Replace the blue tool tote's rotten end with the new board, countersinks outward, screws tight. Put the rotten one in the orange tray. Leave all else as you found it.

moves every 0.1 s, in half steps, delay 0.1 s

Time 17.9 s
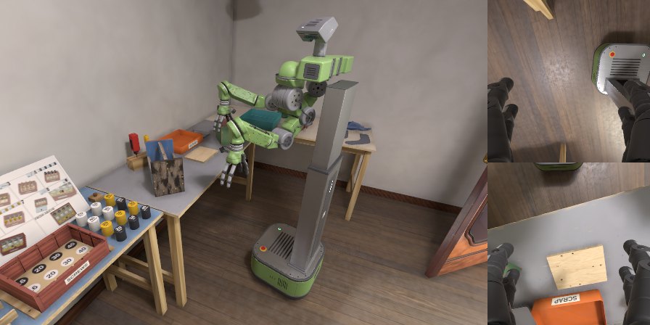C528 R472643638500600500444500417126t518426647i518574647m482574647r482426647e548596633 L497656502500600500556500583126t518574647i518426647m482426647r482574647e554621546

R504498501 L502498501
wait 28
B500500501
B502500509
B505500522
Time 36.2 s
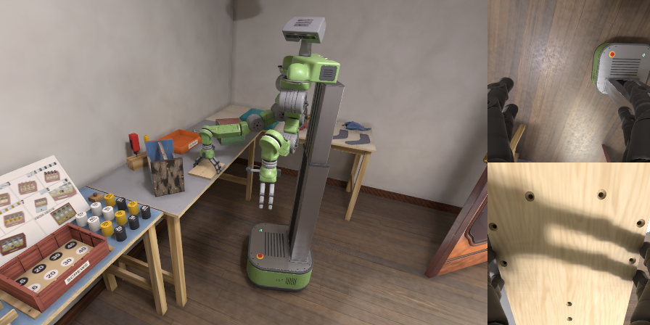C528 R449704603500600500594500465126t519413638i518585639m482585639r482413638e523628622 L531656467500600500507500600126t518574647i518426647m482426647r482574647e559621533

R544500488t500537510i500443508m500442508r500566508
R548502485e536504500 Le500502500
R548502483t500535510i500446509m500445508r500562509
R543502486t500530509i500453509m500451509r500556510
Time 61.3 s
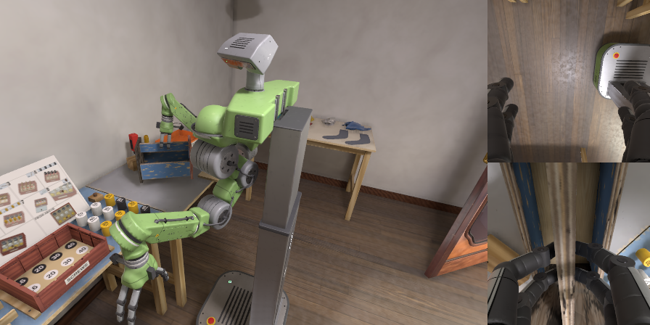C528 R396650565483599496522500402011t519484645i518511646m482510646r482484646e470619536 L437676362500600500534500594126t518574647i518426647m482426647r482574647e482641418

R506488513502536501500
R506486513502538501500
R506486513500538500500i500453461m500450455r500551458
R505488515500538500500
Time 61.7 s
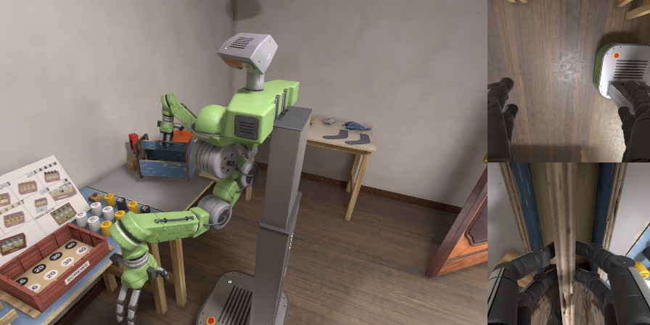C528 R396650569483599500498500400011t519484645i518511646m482510646r482484646e469621536 L437676362500600500534500594126t518574647i518426647m482426647r482574647e482641418

R505488515502536501500
R504488512502536501500
R504486512502538501500
R504486512502538501500
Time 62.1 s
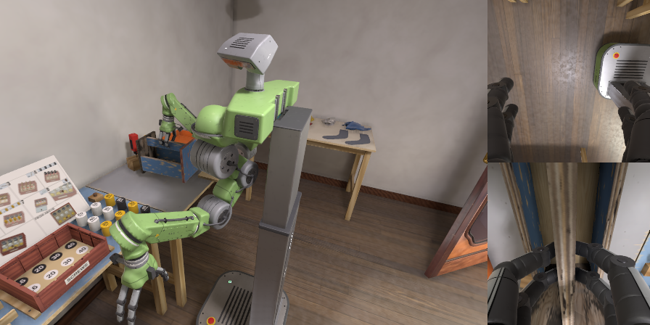C528 R396650573484599506468500405011t519484645i518511646m482510646r482484646e468622537 L437676362500600500534500594126t518574647i518426647m482426647r482574647e482641418

R505488515502538501500
R505488515500536500500e494492504
R504488514500536500500e495488502
R504486512502536501500e493490502
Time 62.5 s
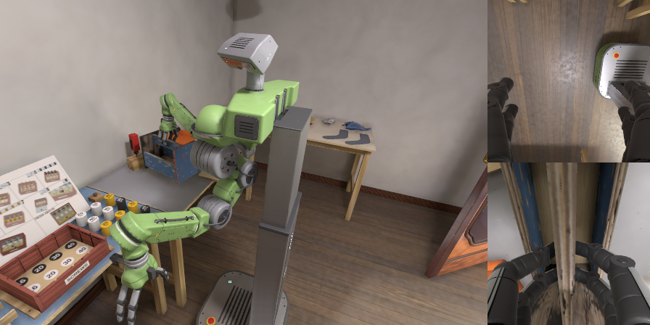C528 R397650576486599510443500418011t519484645i518511646m482510646r482484646e467623538 L437676362500600500534500594126t518574647i518426647m482426647r482574647e482641418

R504486512502538501500e492494504
R504486512502538501500e490494505
R504486514500538500500e489486507
R505488515500536500500
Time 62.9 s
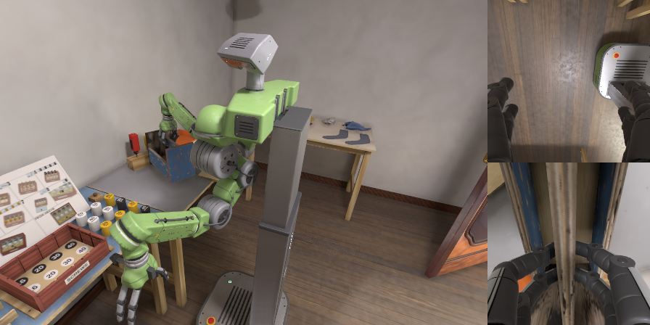C528 R397650579489598513425500434011t519484645i518511646m482510646r482484646e465622539 L437676362500600500534500594126t518574647i518426647m482426647r482574647e482641418

R505486515502536501500
R505488515502538501500e492488506
R505486517502538501500e488484509
R505486521500536500500e487484512
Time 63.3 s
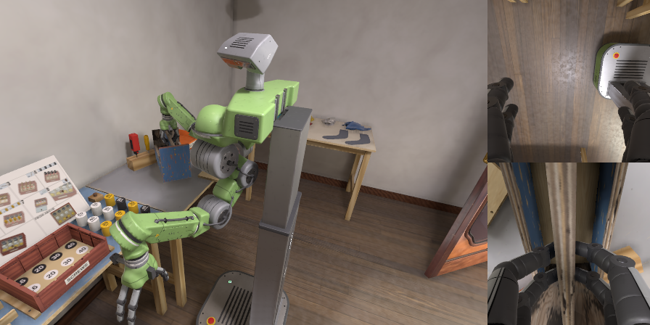C528 R397650584493598516409500460011t519484645i518511646m482510646r482484646e464620540 L437676362500600500534500594126t518574647i518426647m482426647r482574647e482641418

R505486540500530500500e485484524
R508486562502522501500e487476538
R511488582502512501500
R513490589t500536476i500452457m500451457r500551459
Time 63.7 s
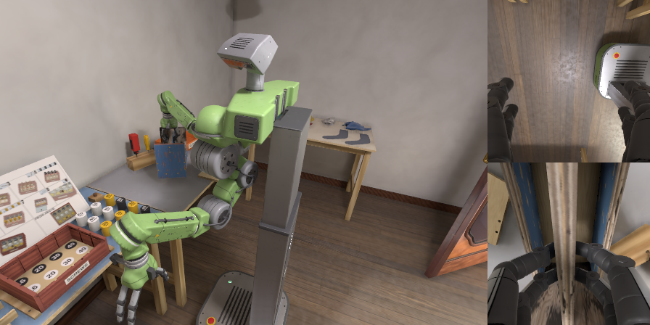C528 R398650592497599517402501481011t519484645i518511646m482510646r482484646e461618545 L437676362500600500534500594126t518574647i518426647m482426647r482574647e482641418

R510504574
R509522548
R505532521
R504530501
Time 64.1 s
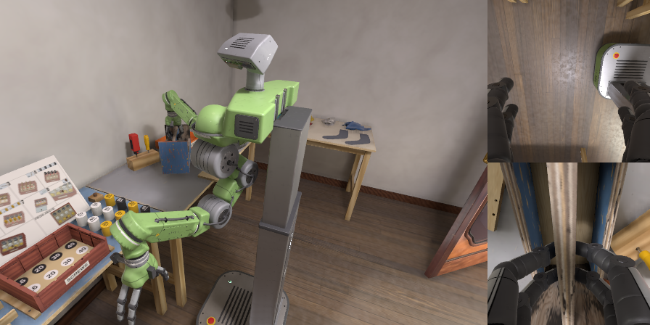C528 R399654609498599517401501483011t519484645i518511646m482510646r482484646e460617554 L438676363500600500534500594126t518574647i518426647m482426647r482574647e482641418

R503518492
R503506492
R502494494
hold
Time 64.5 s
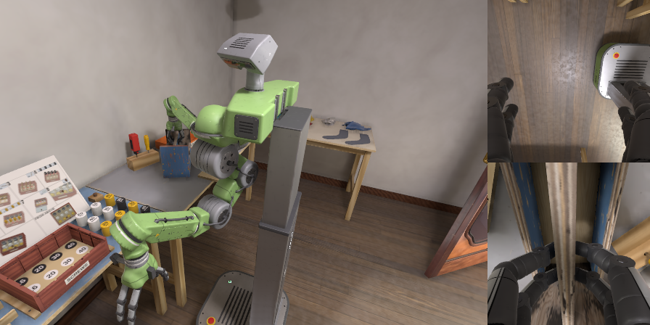C528 R399660609497598517401500483011t519484645i518511646m482510646r482484646e461621554 L437676363500600500534500594126t518574647i518426647m482426647r482574647e482641418

R504488495500500500500
hold
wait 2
R502488494
R501488490
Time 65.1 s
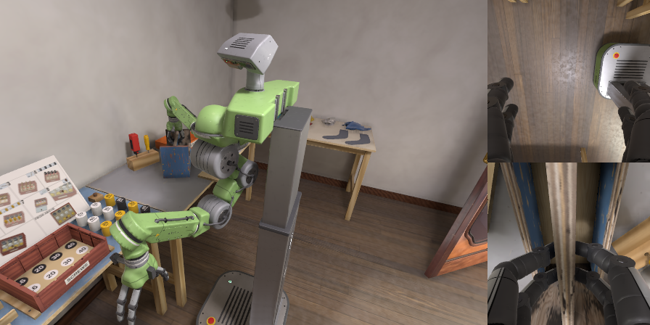C528 R399661609497598517401500483011t519484645i518511646m482510646r482484646e461622554 L438676363500600500534500594126t518574647i518426647m482426647r482574647e482641418

hold
hold
hold
R503496497t500530482i500458468m500457468r500544470
Rt500512495i500481491m500481491r500520492
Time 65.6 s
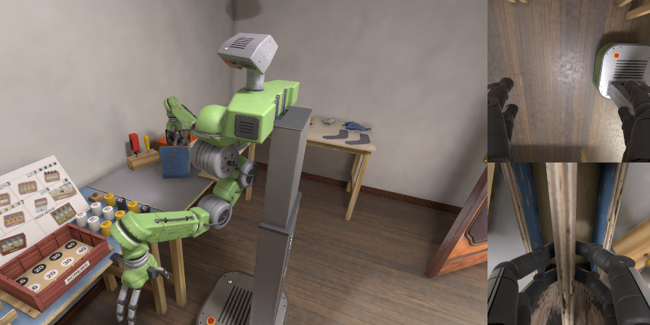C528 R399661609497598517401500483011t519484645i518511646m482510646r482484646e461622553 L438676363500600500534500594126t518574647i518426647m482426647r482574647e482641418

Rt500499500i500500501m500500501r500500501
Rt500499500i500501500m500501500r500499500
Rt500499499i500501499m500501499r500499499
Rt500499500i500501499m500501499r500499499
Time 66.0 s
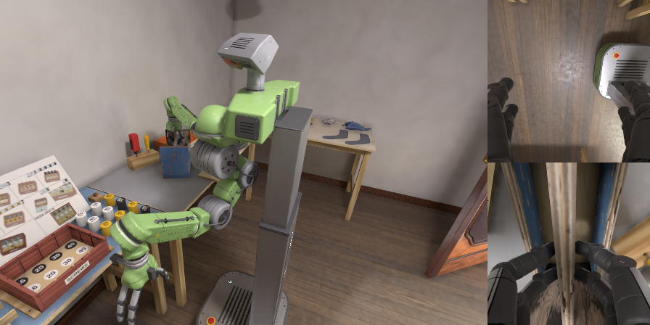C528 R399661609497598518401500483016t519481646i518513647m482513647r482481647e461622554 L438676362500600500534500594126t518574647i518426647m482426647r482574647e482641418

Rt500495500i500505499m500505499r500496499
Rt500492501i500512500m500512500r500495500
Rt500494501i500510500m500510500r500496500
Rt500499500i500506500
Rt500502500
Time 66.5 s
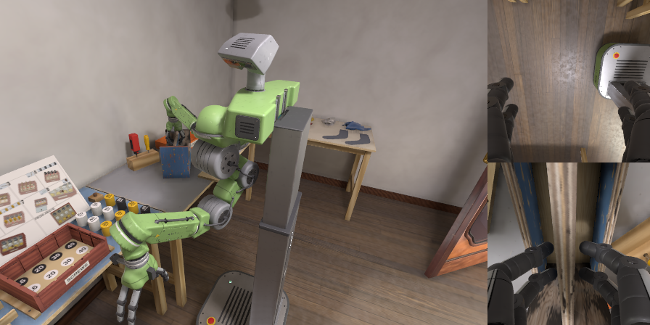C528 R399661608497598517402500483032t519474646i518522646m482522646r482477646e461622554 L438676362500600500534500594126t518574647i518426647m482426647r482574647e482641418

R503498499
R502498501
R500498513
R496498528
R493498550
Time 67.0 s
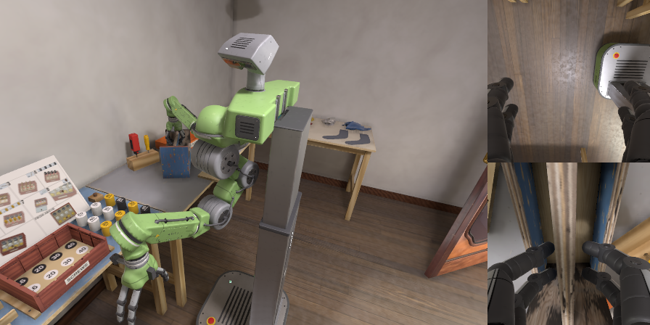C528 R399661610497598518402501483032t519476646i518524646m482524646r482476646e460621554 L438676362500600500534500594126t518574647i518426647m482426647r482574647e482641418

R491498567
R493498561
R495496545
R498496525
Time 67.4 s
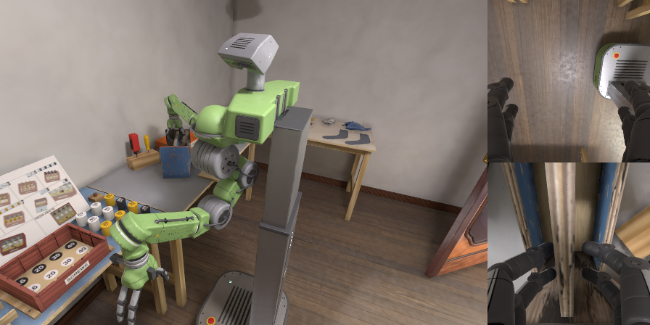C528 R397661620498599517401501483032t519476646i518524646m482524646r482476646e457612562 L438676362500600500534500594126t518574647i518426647m482426647r482574647e482641418

hold
hold
hold
hold
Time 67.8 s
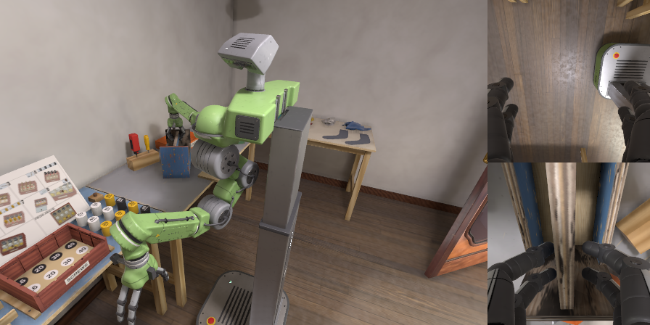C528 R397661625498598517402501483032t519476646i518524646m482524646r482476646e456609564 L438676362500600500534500594126t518574647i518426647m482426647r482574647e482641418

hold
R502498501
R502500501
R502500501
hold
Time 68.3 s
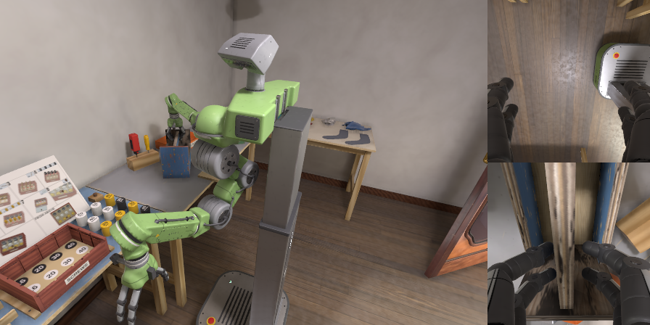C528 R396661625497598517402500483032t519476646i518524646m482524646r482476646e456609564 L438676362500600500534500594126t518574647i518426647m482426647r482574647e482641418

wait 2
Rt500502500i500498500m500498500r500503500
Rt500504500i500496500m500496500r500505500
hold
Rt500504500i500496500m500496500r500505500
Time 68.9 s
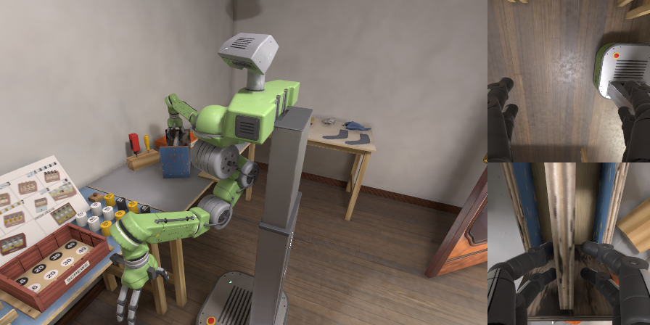C528 R396661625497598517402500483027t519479646i518522646m482522646r482479646e456609564 L438676362500600500534500594126t518574647i518426647m482426647r482574647e482641418

Rt500504500i500496500m500496500r500505500
Ri500496500m500496500r500499500
Rt500498500i500496500m500496500
Ri500496500m500496500
